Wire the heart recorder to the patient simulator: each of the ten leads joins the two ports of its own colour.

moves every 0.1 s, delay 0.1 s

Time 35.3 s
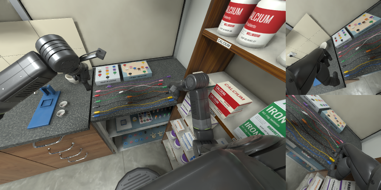C548 R545624361500600500463500593013t518527606i517566608m506544574r490540566l479539560e569626283 L441582341500600500537500407027t516482607i516424608m506457574r490460566l479461560e391559272

R478495503503501494500t500505499i501495498m500500499r500500499l500500499 L497498501497502499500
R464495508505502490500t500500501i499502501m500500501r500500501l501500500 L495500503494504498500
R455496515507504487500 L494503506492506498500
R460496523507506485500m500500501r500500501 L490506509492507498500
R472495531507507484500 L486510512494508498500
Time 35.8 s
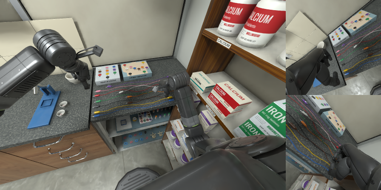C548 R531622366516598507467498594010t517529606i518565608m506544575r490540566l479539559e563625288 L439583343502600490531490405027t516483607i516424608m506457574r490460566l479461560e391559273

R486493536507509484500 L482515515500508499500
R496491538506510484500 L480517516506506501500
R502489540506510484500 L479518515510503502500
R506487540505510485500 L481517514512500502500
R508485540505509485500 L482518515509496501500
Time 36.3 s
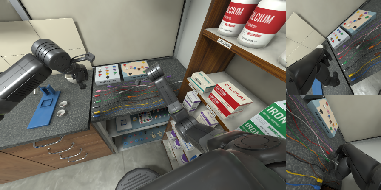C548 R527618386545589512482496598011t517528606i517565608m506544575r490540566l479539559e553616303 L429591352501600495521495402027t516483607i516424608m506457574r490460566l479461560e389563269

R508483541505509484500 L484518515506492501500
R509484540504508483500 L489514513502490500500
R509485537504507484500 L494510508499490500500
R507491525503504487500 L498505504498493500500
R504495514502503491500 L499504502499495500500
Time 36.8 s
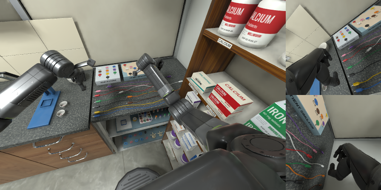C548 R533610406570571508496492600011t517528606i517565608m506544575r490540566l479539559e545602317 L423599358500600501534501406027t516483607i516424608m506457574r490460566l479461560e390568268

R502498505
R501499500501500499500
hold
hold
hold
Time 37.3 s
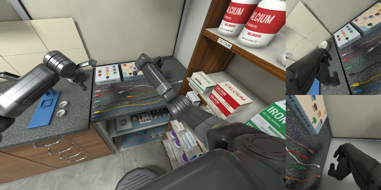C548 R533609409574567508497491600011t517528606i517565608m506544575r490540566l479539559e544599320 L423600359500600500537500407027t516483607i516424608m506457574r490460566l479461560e391569269

R500499499
hold
L501498499
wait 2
L500499499
Le503506501
Le509519502
Le515529503
Le519532504
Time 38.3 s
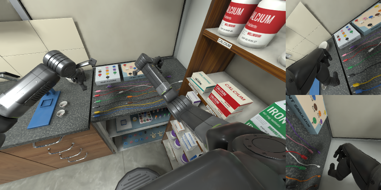C548 R533609409574567508497491600011t517528606i517565608m506544575r490540566l479539559e544599320 L423599359500600501537500407027t516483607i516424608m506457574r490460566l479461560e392572270

Le522532504
Le525530505
Le527528505
Le530526505
Le531523506
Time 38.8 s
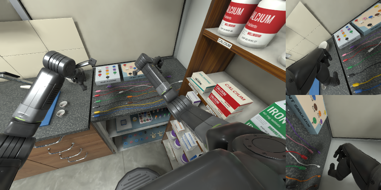C548 R533609409574567508497491600011t517528606i517565608m506544575r490540566l479539559e544599320 L423599359501600500537500407027t516483607i516424608m506457574r490460566l479461560e403587271

Le533520506
R500499499 Le535518506
Le530513505
hold
hold
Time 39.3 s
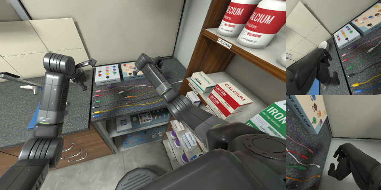C548 R533610409574567508497491600011t517528606i517565608m506544575r490540566l479539559e543599319 L423600359501600500537500407027t516483607i516424608m506457574r490460566l479461560e420598274

hold
hold
hold
Re495501499
Re489504496
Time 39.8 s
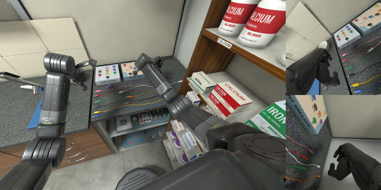C548 R533609409574567508497491600011t517528606i517565608m506544575r490540566l479539559e543599320 L423600359500600500537500407027t516483607i516424608m506457574r490460566l479461560e420598274

Re484506493
Re482505493
hold
hold
hold
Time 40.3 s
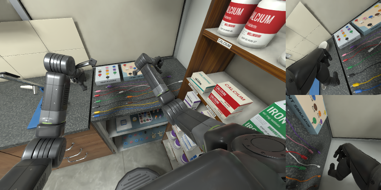C548 R533610409573567508497491600011t517528606i517565608m506544575r490540566l479539559e537602317 L423600359500600500537500407027t516483607i516424608m506457574r490460566l479461560e420598274

hold
B504500498
B513502492
B526503484
B537504477
B545505473
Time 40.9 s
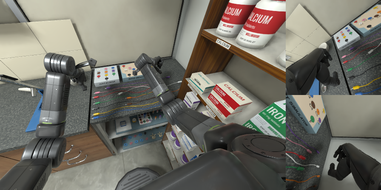C548 R533609410574567509497491600011t517528606i517565608m506544575r490540566l479539559e536602319 L422599360500600501537501407027t516483607i516424608m506457574r490460566l479461560e419598276

B551505470
B552505469
B550505470
B544505473
B537504477
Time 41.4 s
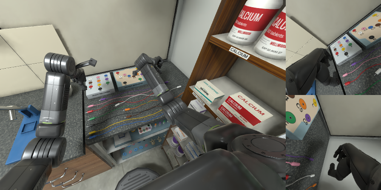C548 R533610408574567508497492600011t517528606i517565608m506544575r490540566l479539559e538602316 L423600359500600500537500407027t516483607i516424608m506457574r490460566l479461560e421598273

B526503484
B514501491
hold
hold
hold
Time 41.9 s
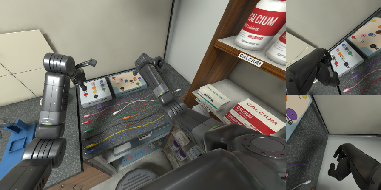C548 R534610407574567508497492600011t517528606i517565608m506544575r490540566l479539559e539602315 L424600358500600500537500407027t516483607i516424608m506457574r490460566l479461560e421598272

hold
hold
hold
hold
hold
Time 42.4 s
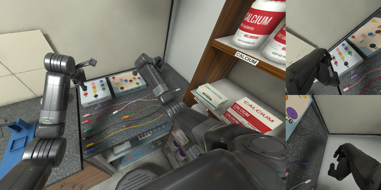C548 R533610409574567508497492600011t517528606i517565608m506544575r490540566l479539559e537602317 L423600359500600500537500407027t516483607i516424608m506457574r490460566l479461560e420598274

hold
hold
R500500499 L500500499
R499505499e496506499 L500505500e504506501
R499513499e493515498 L500513499e507516502
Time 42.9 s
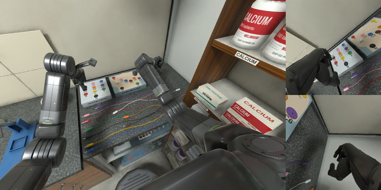C548 R533610409574567508497491600011t517528606i517565608m506544575r490540566l479539559e537602317 L423600359500600501537500407027t516483607i516424608m506457574r490460566l479461560e420598274

R500521499e493523498 L500522498e508524501
R501524499e493525498 L500524498e508527501
R500521498e493524498 L500522499e507525502
R499515498e493521500 L500515499e506520504
Re494511500 Le505511504
